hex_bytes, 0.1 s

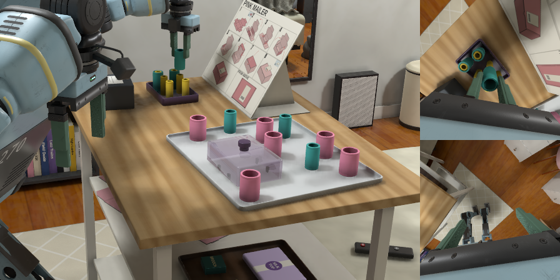R -188 410 960, 0 100 0, -28 0 -96, 110. L -80 562 2039, 0 100 0, 87 0 -50, 32. Base. Camera 698, 1 38 92, 100 -2 0

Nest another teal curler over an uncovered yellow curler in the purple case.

8008008008008008000007F47FD840800800800B9D800800800
